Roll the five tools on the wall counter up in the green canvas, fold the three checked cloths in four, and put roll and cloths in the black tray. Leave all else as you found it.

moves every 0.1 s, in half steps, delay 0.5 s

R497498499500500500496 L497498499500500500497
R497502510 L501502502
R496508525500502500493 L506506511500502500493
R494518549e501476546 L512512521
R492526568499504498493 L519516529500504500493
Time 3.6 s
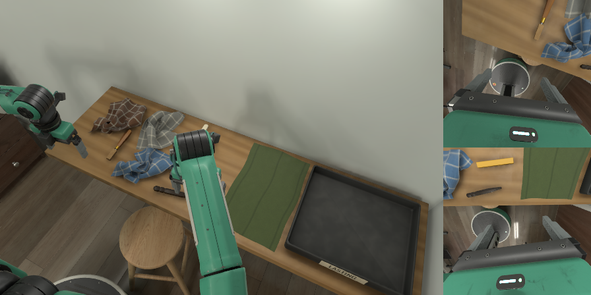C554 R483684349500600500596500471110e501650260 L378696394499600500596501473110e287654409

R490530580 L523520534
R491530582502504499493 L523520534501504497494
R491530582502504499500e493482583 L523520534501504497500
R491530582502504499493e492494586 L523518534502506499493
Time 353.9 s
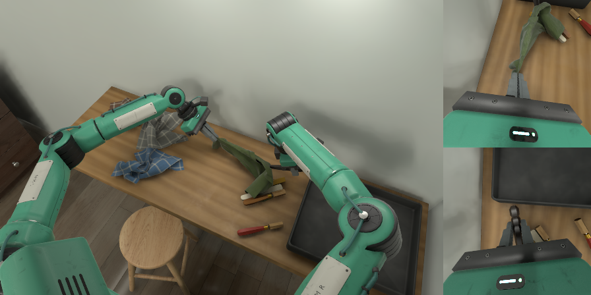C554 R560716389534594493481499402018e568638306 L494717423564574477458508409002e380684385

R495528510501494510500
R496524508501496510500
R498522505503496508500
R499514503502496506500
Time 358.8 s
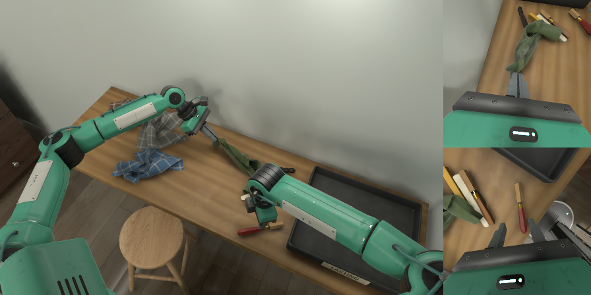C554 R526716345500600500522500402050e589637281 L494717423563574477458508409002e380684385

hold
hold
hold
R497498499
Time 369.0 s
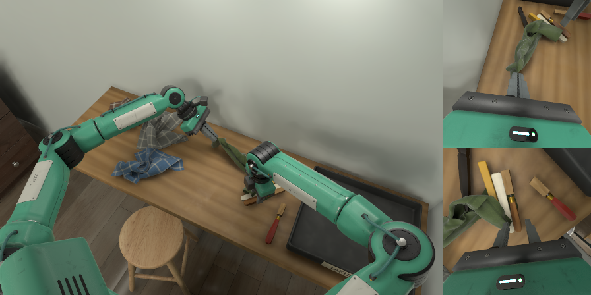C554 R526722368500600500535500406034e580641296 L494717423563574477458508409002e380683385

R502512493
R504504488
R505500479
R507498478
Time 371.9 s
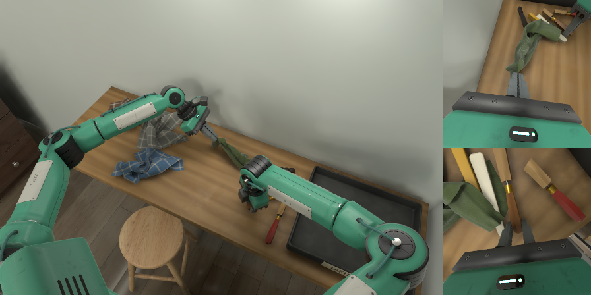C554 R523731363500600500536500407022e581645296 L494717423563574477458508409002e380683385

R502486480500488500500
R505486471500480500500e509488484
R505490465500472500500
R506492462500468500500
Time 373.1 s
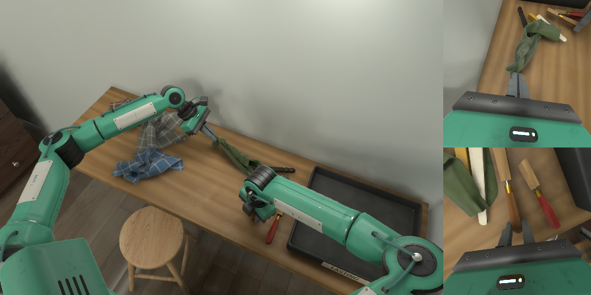C554 R525729352500600500564500423021e586643288 L494717423563574477458508409002e380684385

R502510482497478499500e503502497
R500510489500488500500 Le505492502
R499506496
hold
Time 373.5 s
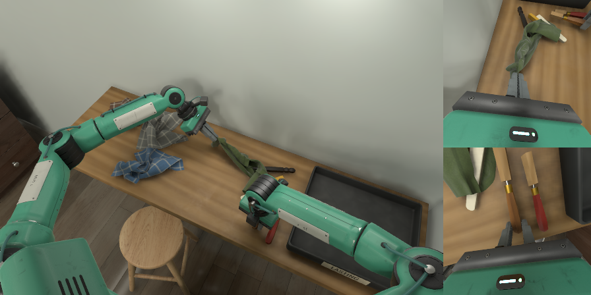C554 R526729346500600500582500442021e589644283 L494717423563574477458508409002e380684385

R499500498
hold
hold
hold
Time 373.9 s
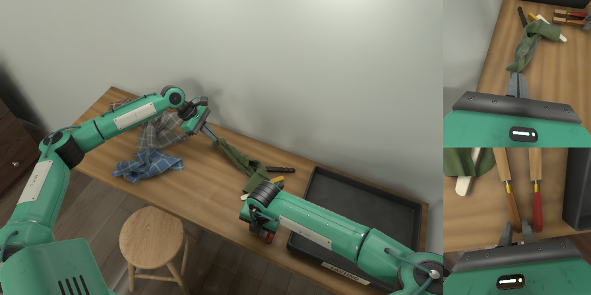C554 R526731342500600500590500456021e590644282 L494717423563574477458508409002e380683386

hold
hold
R499498498500500500510
hold
R499498498500500500511
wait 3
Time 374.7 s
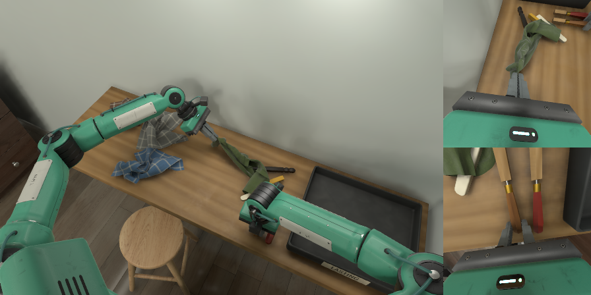C554 R526731342500600500590500456021e590644282 L494717423563574477458508409002e380682386

R499488498
R499474498
R500462500
R501456504502502499500
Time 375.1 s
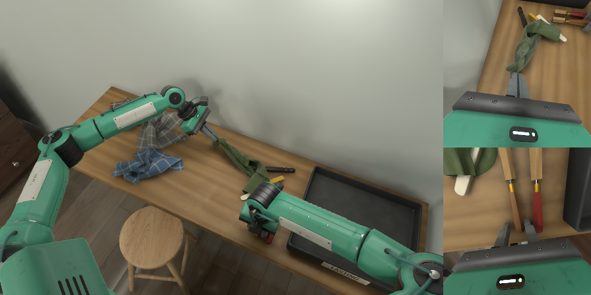C554 R526731342500600500590500456032e590644282 L494717423563574477458508409002e380682386

R506458511500512500500
R509462518500526500500
R513466531500532500500
R520468544500534500500e486484515
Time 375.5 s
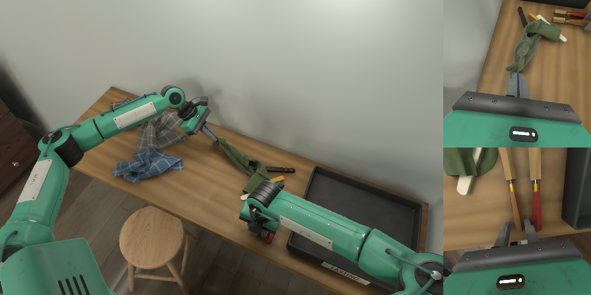C554 R526728342500600500590500456032e590642281 L494717423563574477458508409002e380682386

R526472555500534500500e484486520
R529474564502534499500e481492526
R530478568502534499500e481498530
R530482568500534500500
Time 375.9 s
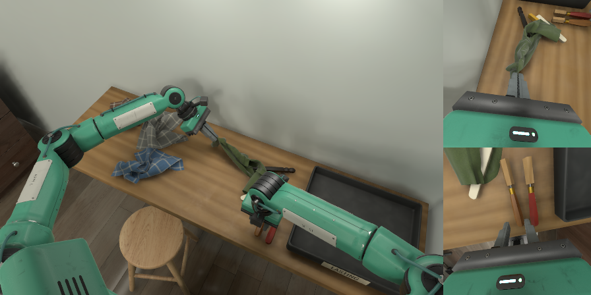C554 R527720344500600500586500448032e590640280 L494717423563574477458508409002e380682386

R529486564500534500500
R526492563502534499500
R524496562502534499500
R521500560502534499500
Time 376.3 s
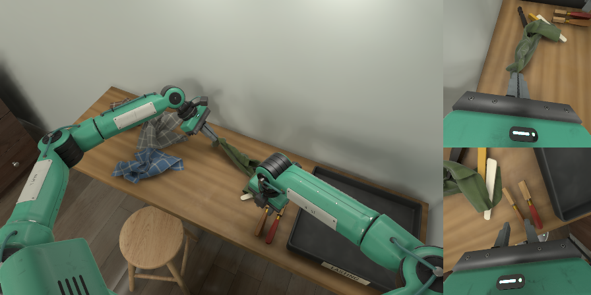C554 R532714356500600500570500429032e587637283 L494717423563574477458508409002e380682386

R522504562500536500500
R521506565500534500500e462512547
R518510564502534499500
R514510559501534497500
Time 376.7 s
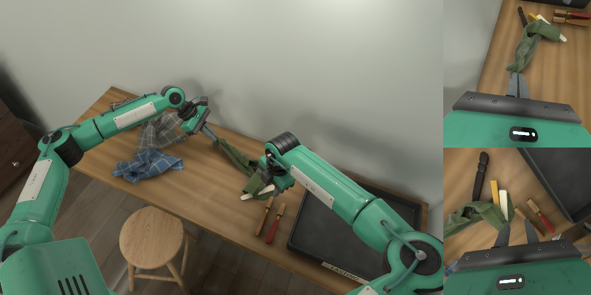C554 R538712370500600500550500414032e583637290 L494717423563574477458508409002e380682386

R511512549502534499500
R508514542502532499500
R506520530502524499500
R500524519502514499500
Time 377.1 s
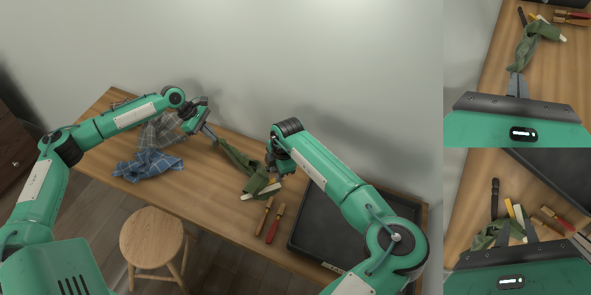C554 R543713386499600499524499403032e575640301 L494717423563574477458508409002e380682386

R499524509
R499518504502502499500
R502510499500502500500
R501502497
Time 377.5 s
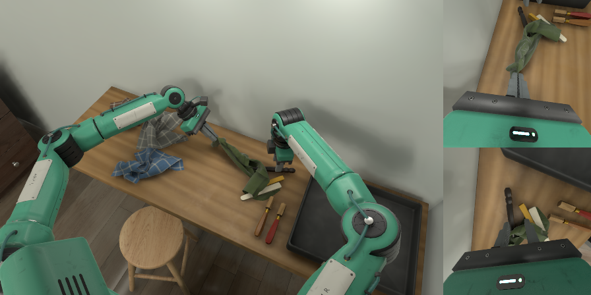C554 R545716395500600499502499400032e570643306 L494717423563574477458508409002e380682386

hold
hold
hold
hold
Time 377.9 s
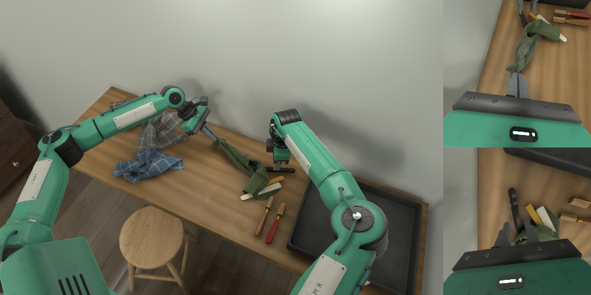C554 R545721399500600500496500400032e567647309 L494717423563574477458508409002e380682386

hold
R501498496
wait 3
R496506499
R489516500500502500500
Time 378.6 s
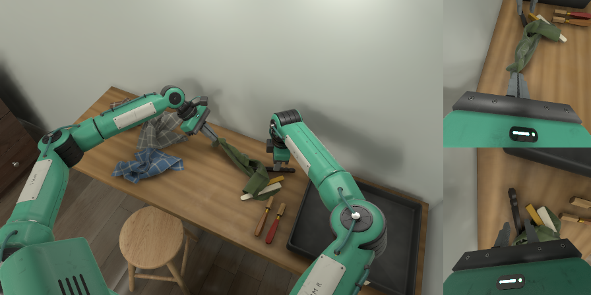C554 R545721399500600500495500400032e567647309 L494717423563574477458508409002e380682386

R485524499500504500500
R485528499502504499500
R489526500
R495524498
R499518498
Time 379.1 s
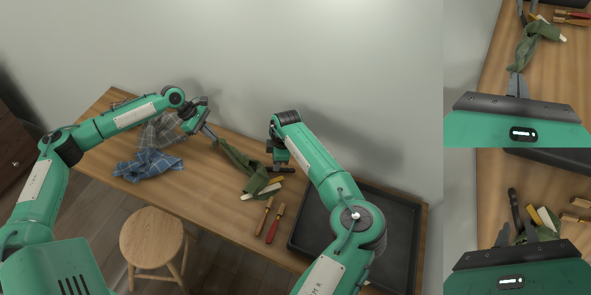C554 R545722399500600500495500400032e567647309 L494717423563574477458508409002e380682386

R501514497
R501508497500500500500
R501504497
hold
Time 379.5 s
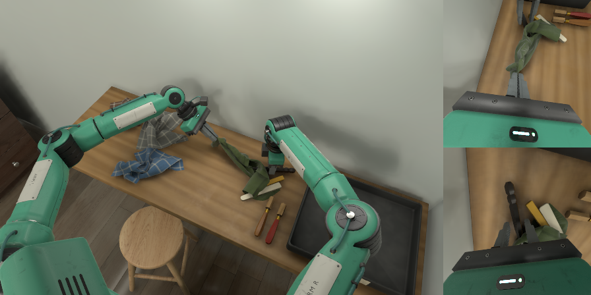C554 R542728399500600500493500400032e566650311 L494717423563574477458508409002e380682386

hold
hold
R499498498500500500468
hold
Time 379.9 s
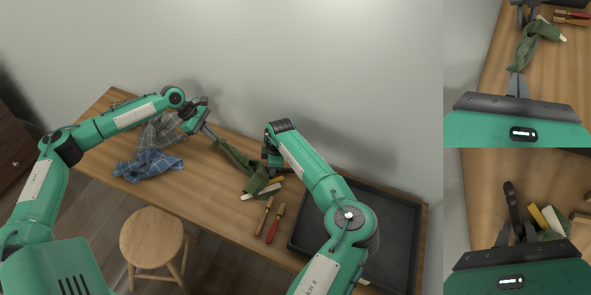C554 R542731399500600500493500400032e566652311 L494717423563574477458508409002e380682386

hold
hold
hold
hold
R502492495 L499494498
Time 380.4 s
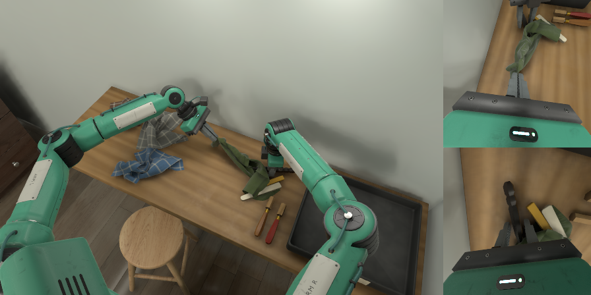C554 R542731399500600500493500400020e566652311 L494717423563574477458508409002e380682386

R504486494 L499492498
R506478494 L499488498
R507472491 L499486496
R507468491 L497482499
R507470491 L497482499
R509470490 L497482499
